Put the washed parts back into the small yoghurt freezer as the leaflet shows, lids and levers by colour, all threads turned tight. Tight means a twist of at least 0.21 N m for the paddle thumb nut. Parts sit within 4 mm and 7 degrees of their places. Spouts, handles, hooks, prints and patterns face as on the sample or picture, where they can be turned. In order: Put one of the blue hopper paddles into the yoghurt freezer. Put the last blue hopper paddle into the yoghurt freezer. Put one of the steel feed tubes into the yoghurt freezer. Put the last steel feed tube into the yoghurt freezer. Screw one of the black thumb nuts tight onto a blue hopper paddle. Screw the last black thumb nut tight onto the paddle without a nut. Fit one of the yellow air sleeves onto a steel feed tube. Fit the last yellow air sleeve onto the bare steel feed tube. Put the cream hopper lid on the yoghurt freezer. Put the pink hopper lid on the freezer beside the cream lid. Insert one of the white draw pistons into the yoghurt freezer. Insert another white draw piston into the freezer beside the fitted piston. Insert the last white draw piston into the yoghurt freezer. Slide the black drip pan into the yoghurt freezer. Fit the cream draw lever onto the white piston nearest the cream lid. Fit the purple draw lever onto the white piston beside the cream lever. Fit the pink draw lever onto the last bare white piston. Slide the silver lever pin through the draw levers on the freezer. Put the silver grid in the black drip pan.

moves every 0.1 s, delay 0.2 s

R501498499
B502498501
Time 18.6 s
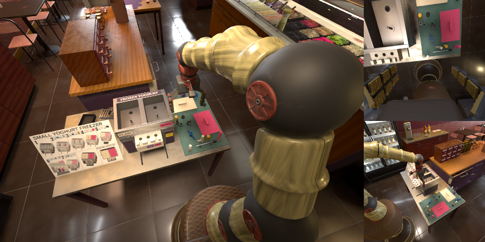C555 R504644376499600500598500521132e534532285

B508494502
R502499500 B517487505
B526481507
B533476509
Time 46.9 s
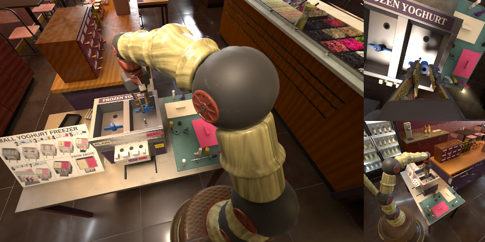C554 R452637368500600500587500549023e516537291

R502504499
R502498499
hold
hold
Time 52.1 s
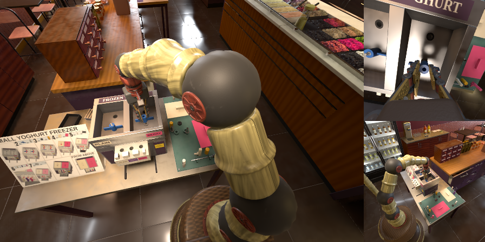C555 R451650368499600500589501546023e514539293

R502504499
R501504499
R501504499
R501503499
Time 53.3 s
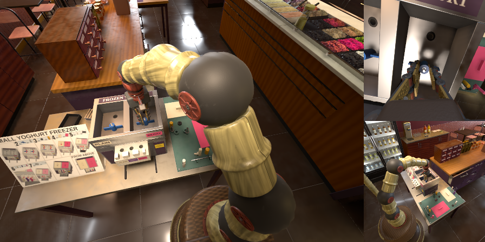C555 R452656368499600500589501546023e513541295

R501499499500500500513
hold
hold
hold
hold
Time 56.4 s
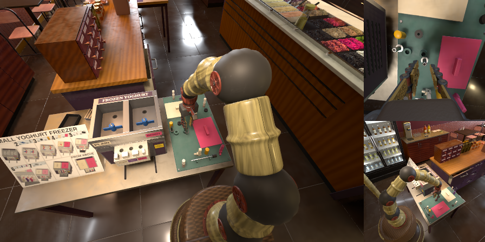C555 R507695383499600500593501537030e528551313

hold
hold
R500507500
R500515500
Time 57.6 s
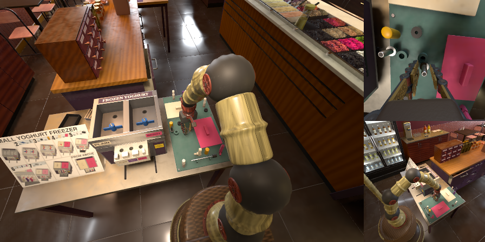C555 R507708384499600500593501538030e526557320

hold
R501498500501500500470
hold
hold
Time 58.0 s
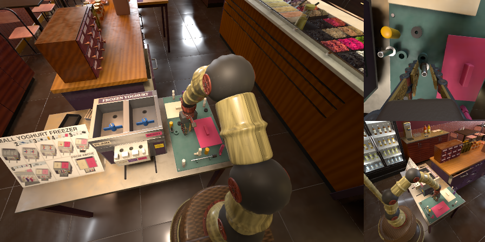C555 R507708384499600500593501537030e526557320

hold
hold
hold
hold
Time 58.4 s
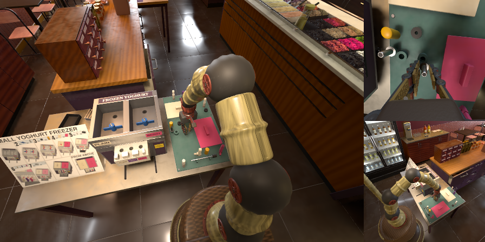C555 R507708384499600501593500538017e526557320

hold
hold
hold
hold
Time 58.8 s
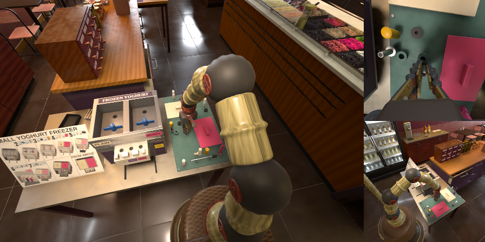C555 R507708384499600501593500538012e526557320

hold
R501485499
R500471499
R494455501
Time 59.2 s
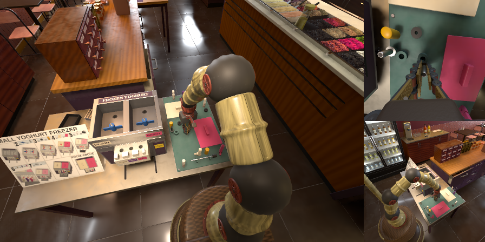C555 R507707383499600501593500538011e526556319

R488448501
R482444502
R480443502
R478443503
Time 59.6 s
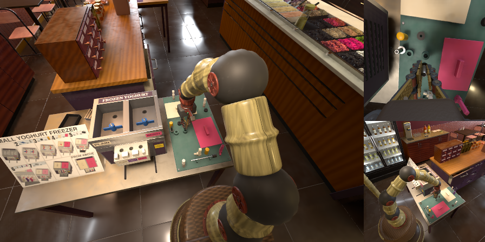C555 R502688384499600501593500538011e527548309

R478444502
R478444502
R478444502
R477444502
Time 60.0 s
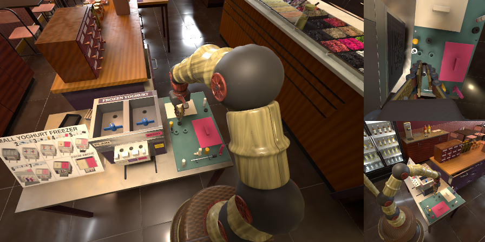C555 R493665385499600501593500538011e526541301

R475445501
R473447500
R471449499
R464456497
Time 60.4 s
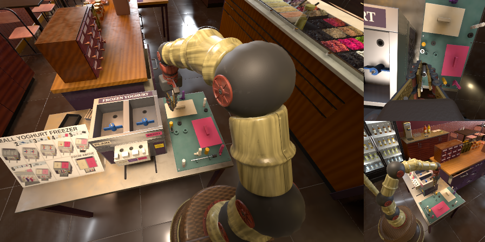C555 R483644385499600501593500538011e525537295

R456464496
R448476494
R444484494
R443491494
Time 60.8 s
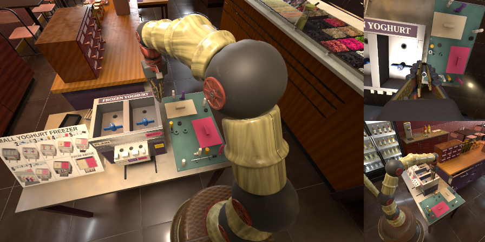C555 R466629384499600501593500538011e520537296

R443494495
R443498495
R443501495
R444507495
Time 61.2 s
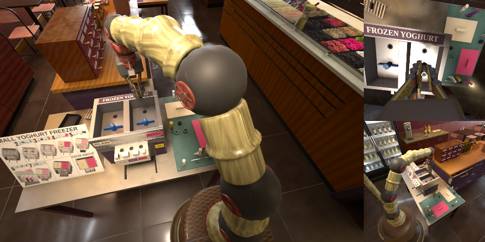C555 R442627382500600500593500538011e508542300

R445513496
R450524496
R455532497
R464540497
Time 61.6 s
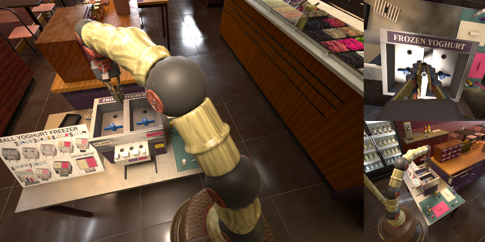C555 R420632380500600500593500538011e495551306

R474543498
R487539498
R497530499
R502516499
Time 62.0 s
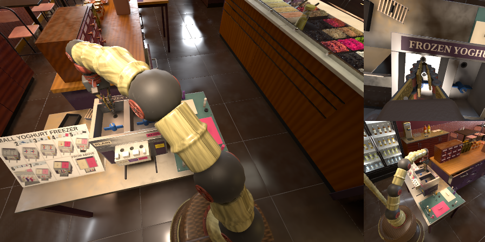C555 R408649379500600500593500538011e486560309

hold
hold
hold
hold
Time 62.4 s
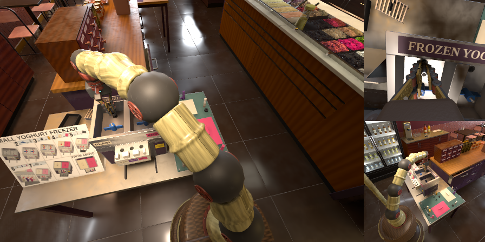C555 R408653379499600500593501538011e486560310

R501500499
R502501499
R502503499
R502504499
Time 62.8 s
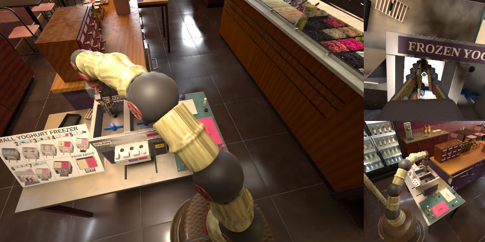C555 R408654379499600500593501538011e486561310

R502504499
R502504499
R502503499
R502506499
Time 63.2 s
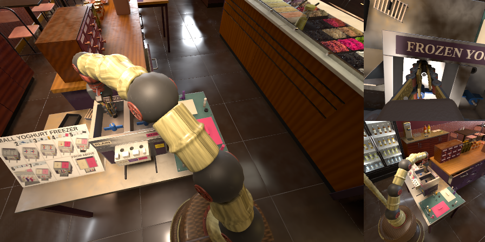C555 R408656379499600500593501538011e485561310

R501508499
R501510499
R501510499
R502509499
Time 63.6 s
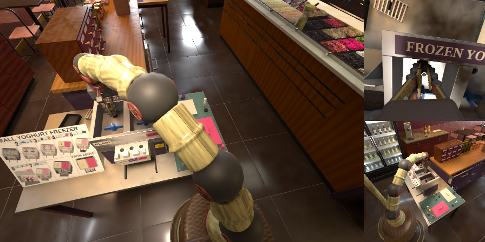C555 R408657380499600500593501538011e484562311

R502512499
R502512499
R501512499
R502512499
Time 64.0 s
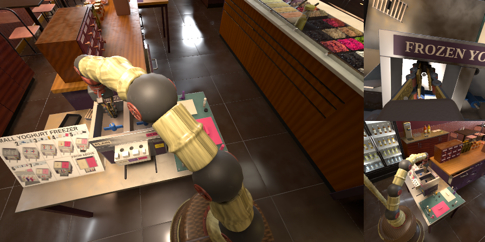C554 R408659380499600501593501538011e484563312

R502512499
R502512499
R502512499
R502512499
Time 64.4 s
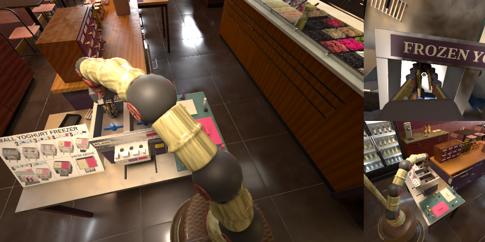C554 R408661380499600500593501538011e484563312

R502512499
R502515499
R502517499
R501499500
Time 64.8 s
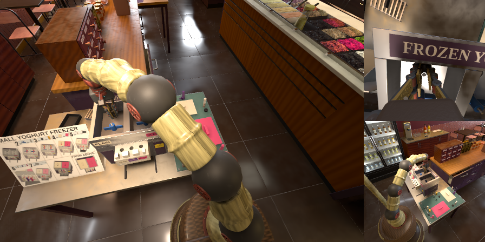C554 R407662380499600501593501538011e483564313

hold
hold
hold
hold
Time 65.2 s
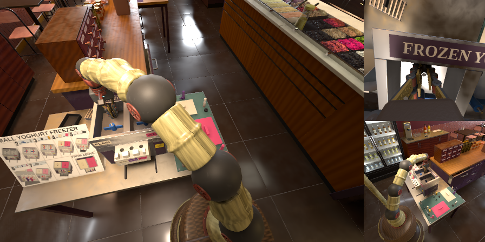C555 R408662380499600500593501538011e484564312

hold
R502498499500500500500
hold
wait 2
R502498499500500500513
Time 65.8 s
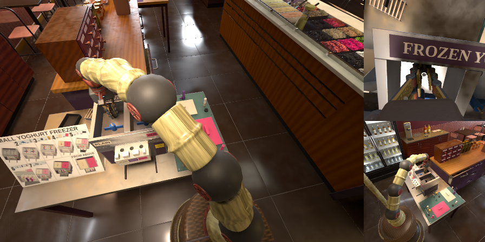C555 R408662379499600500593501538011e484563311

hold
hold
hold
hold
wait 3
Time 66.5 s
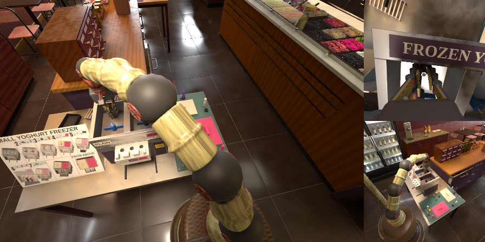C555 R409662379499600500593501538019e485563311

hold
hold
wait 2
R501497499501500501500
R501497498
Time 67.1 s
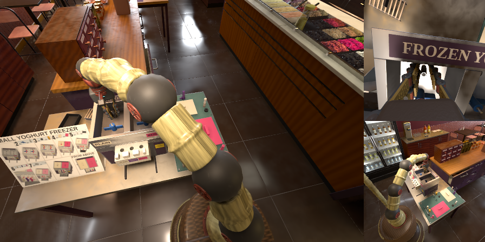C555 R409662379499600500593501538024e484563311

hold
hold
hold
R501486500500500500506
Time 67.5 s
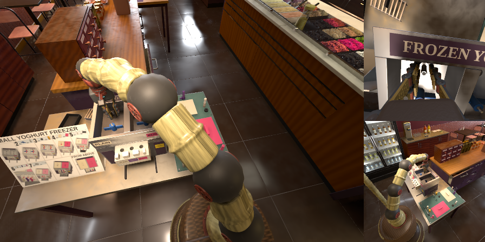C555 R408661379499600501593501538024e485562311

R502472500
R507456500500502500500
R514451499500504500500
R528453501500505500500
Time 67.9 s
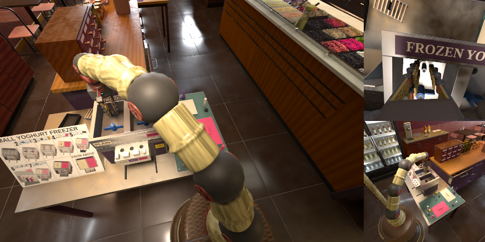C555 R409653379499600501593501537024e487560309

R542462503500506500500
R554476505499505500500
R557486506499504500500
R559495506500503499500
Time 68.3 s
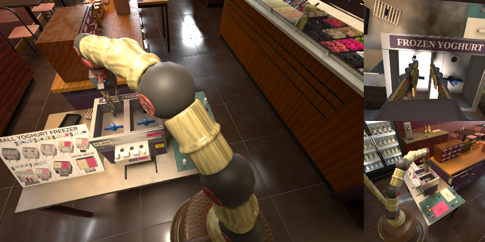C555 R424638381498600501595501530030e497550305

R559499506500503499500
R559501506500503499500
R559502506
R559503506500502499500
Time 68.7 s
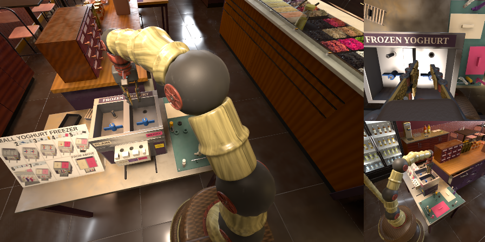C555 R446637384498600501597502526030e510543302

R559504505500502499500
R557512503500502499500
R552521501500502499500
R540535500500502499500
